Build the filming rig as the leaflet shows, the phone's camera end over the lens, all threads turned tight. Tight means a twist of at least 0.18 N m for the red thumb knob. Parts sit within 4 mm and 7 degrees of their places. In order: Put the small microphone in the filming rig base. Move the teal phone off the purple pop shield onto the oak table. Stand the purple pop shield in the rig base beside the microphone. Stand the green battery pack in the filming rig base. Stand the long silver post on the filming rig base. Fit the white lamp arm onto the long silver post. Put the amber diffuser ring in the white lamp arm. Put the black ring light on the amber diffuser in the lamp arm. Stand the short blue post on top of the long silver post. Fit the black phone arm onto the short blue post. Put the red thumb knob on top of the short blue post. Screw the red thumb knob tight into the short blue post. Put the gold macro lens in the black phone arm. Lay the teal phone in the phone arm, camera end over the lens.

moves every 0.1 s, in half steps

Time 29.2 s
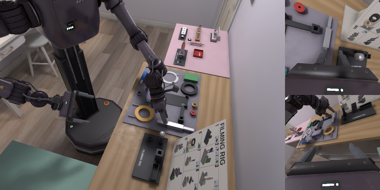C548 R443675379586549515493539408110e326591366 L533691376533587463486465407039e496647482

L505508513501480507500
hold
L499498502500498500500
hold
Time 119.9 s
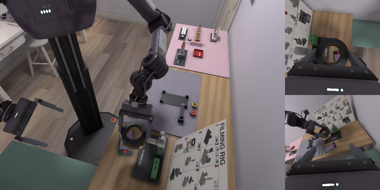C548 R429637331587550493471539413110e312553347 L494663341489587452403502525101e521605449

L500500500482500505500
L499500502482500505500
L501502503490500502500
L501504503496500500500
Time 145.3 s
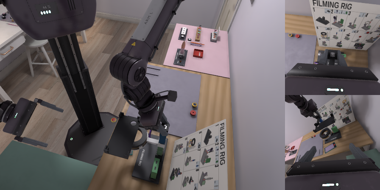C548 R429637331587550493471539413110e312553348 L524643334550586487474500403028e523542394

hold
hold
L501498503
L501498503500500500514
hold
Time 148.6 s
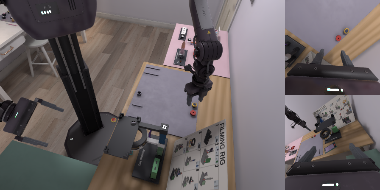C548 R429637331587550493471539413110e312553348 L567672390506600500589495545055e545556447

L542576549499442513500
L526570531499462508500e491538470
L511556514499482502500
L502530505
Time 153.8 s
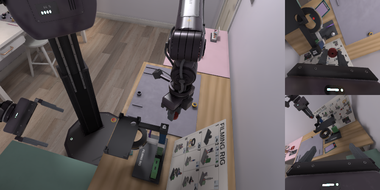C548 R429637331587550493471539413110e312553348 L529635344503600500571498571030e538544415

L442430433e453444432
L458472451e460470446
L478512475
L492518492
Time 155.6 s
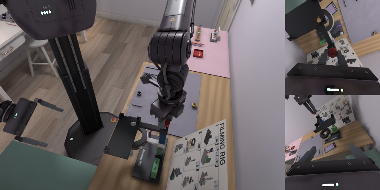C548 R429637331587550493471539413110e312553348 L522632335503600500571498571030e530538404

L499504502498500499500
L501504503
L503504503
L503504503
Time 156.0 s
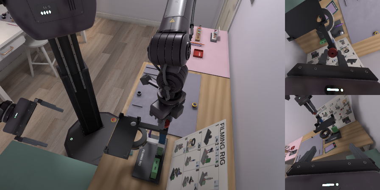C548 R429637331587550493471539413110e312553348 L522633334503600500571498571030e530538404

L500504504
L498504504
L501506503
L501508503
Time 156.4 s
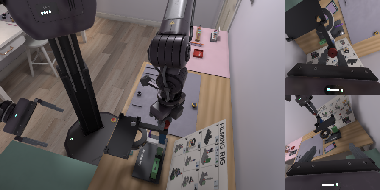C548 R429637331587550493471539413110e312553348 L522634334503600500571498571030e530539404

L501506503
hold
hold
L500500504502546501500
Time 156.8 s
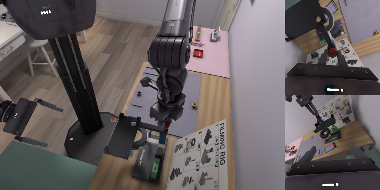C548 R429637331587550493471539413110e312553348 L522635334504600500571498571030e530540403

L500500504503594499500e491480492
L500500504503612499500
L501500503504612500500
L501500503504612500500
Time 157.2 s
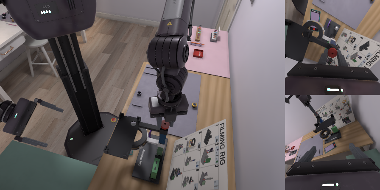C548 R429637331587550493471539413110e312553348 L522635334503600499600497501030e529535403

L501500503503614499500
L500500504503614499500e495496496
L500500504503612499500e499504497
L503500503504612500500e499506497
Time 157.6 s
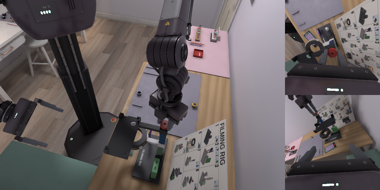C548 R429637331587550493471539413110e312553348 L521635334503600499566497425030e528533402

L503500503504612500500e498508495
L501500503503612499500
L501500503503612499500e494498493
L501500503503614499500e498508495
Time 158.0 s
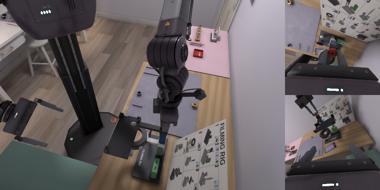C548 R429637331587549493471539413110e312553348 L522635334503600500487500401030e528533402

L501500503502614501500
L501500503502614501500e496502494
L500500504503612499500e501508498
L500500504503612499500e498506495
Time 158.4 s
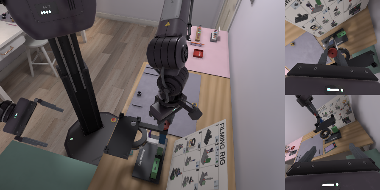C548 R429637331587550493471539413110e312553348 L522635334503600500416502445030e528533402

L501500503504612500500e496504494
L501500503504614500500e493504491
L501500503503614499500e494500493
L500500504502612501500e496502494
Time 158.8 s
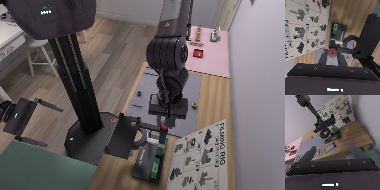C548 R429637331587550493471539413110e312553348 L521635334503600501404503528030e527533401

L502500505502612501500e499502497
L503500503503614499500e497500497
L501500503503612499500e498506495
L501500503503612499500
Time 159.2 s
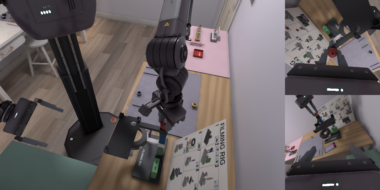C548 R429637331587550493471539413110e312553348 L522635334503600500458501591030e527533402

L501500503503606499500
L501500503502566501500
L501500503500522500500
hold
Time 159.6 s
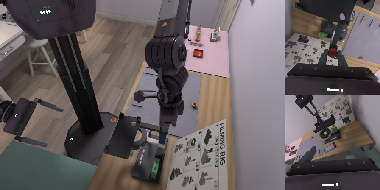C548 R429637331587550493471539413110e312553348 L522635334503600500507500600030e526530401

hold
L500500504500500500510
L500500504500500500509
hold
hold
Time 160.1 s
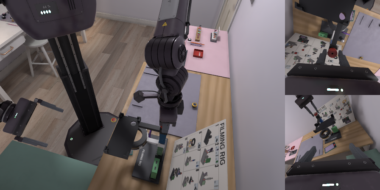C548 R429637331587550493471539413110e312553348 L522635334503600500507499600040e526530401

L501500503500492500500
L501498503497452501500
L499498502496408500500
L500500504496386500500
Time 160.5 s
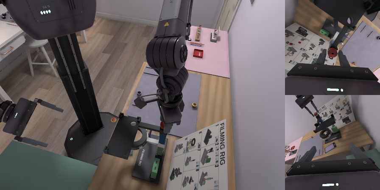C548 R429637331587550493471539413110e312553348 L522635334503600500471501596039e527533402

L500500504496384500500
L501498503497384501500
L501498503497382501500
L500500504496384498500
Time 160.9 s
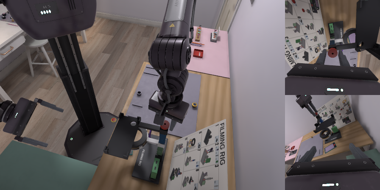C548 R429637331587550493471539413110e312553348 L522635334502600500408502538039e530539403

L500500504496384498500e499510497
L501498503496384500500e497500497
L501496503496384500500e497498497
L500500504496384500500e497498497
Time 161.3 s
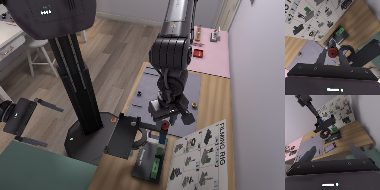C548 R429637331587549493471539413110e312553348 L522635334503600500412502453039e531541403

L500500504496384500500e499506497
L501498503497384501500e497500497
L501500503497382501500
L499498502496382500500e496502494
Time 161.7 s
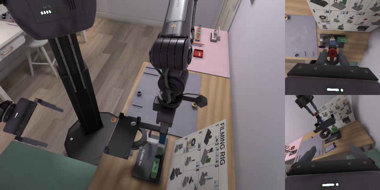C548 R429637331587550493471539413110e312553348 L522635334502600500481500402039e531541404

L500500504496384500500e497498497
L500498504496384500500e497498497
L500498504497384501500e496502494
L500498504497384501500e496502494
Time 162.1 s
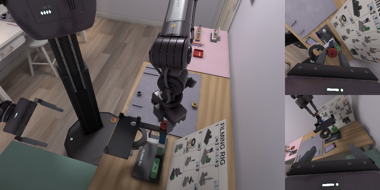C548 R429637331587549493471539413110e312553348 L522635334503600499564498423039e531541404

L498500504496384500500e496502494
L501500503496384498500e496504494
L501498503496384500500e493500491
L500498504496384500500e496502494
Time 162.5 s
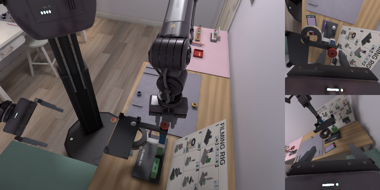C548 R429637331587550493471539413110e312553348 L522636334503600499600497501039e531540404

L500498504496384500500e496504494
L500500504497384501500
L501498503497390501480
L500498504497432501500e502512501
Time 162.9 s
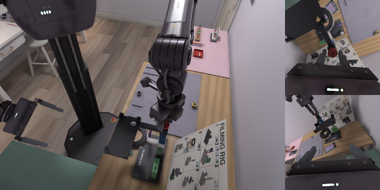C548 R429637331587550493471539413110e312553348 L522635334503600500564498577039e531543404

L500500504498478499500
hold
L501498503500500500500
hold
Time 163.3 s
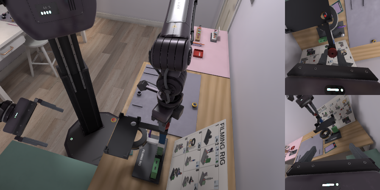C548 R429637331587550493471539413110e311553348 L522635334504600500556498583029e531543404

L500498504500508500500
L500498504500550500500
L500498504502594501500
L500498504504612500500e491476492
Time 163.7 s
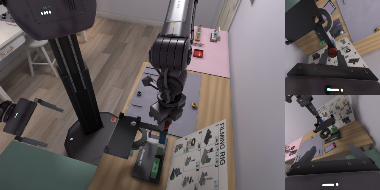C548 R429637331587550493471539413110e311553348 L522635334503600499582498557029e531542404

L500498504504616500500
L501498503504616500500e486474487
L501498503504616500500
L500498504503616499500
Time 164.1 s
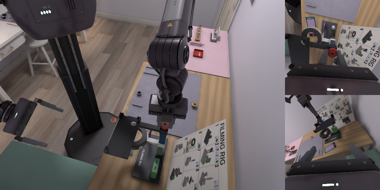C548 R429637331587550493471539413110e312553348 L522636334503600500596497473029e529536403

L500498504503616499500
L502498505504616500500e492494492
L501498503504616500500
L501498503503616499500e496502494
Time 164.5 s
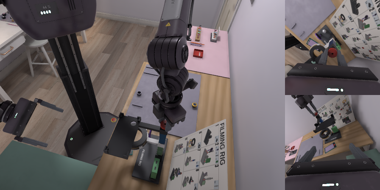C548 R429637331587550493471539413110e312553348 L522636334502600500540499408029e528533402

L500498504503616499500e499504497
L503498503503616499500e496504494
L503498503503618499500e498506495
L501498503503618499500e498506495
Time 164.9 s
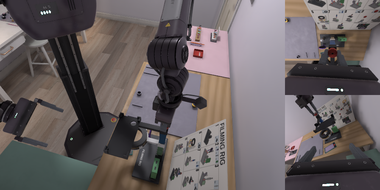C548 R429637331587550493471539413110e312553348 L522636334502600500454501411029e528534402

L501498503503616499500
L501498503503616499500e494500493
L501498503503616499500e499506497
L501500503502616501500e499504497
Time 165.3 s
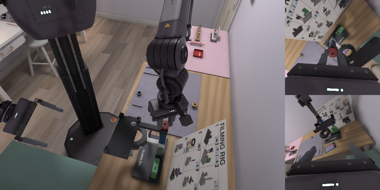C548 R429637331587550493471539413110e312553348 L521636334503600501402503479029e527534401

L501500503502618501500e499504497
L501500503502618501500e499504497
L501500503502616501500e497500497
L501500503502616501500e499502497
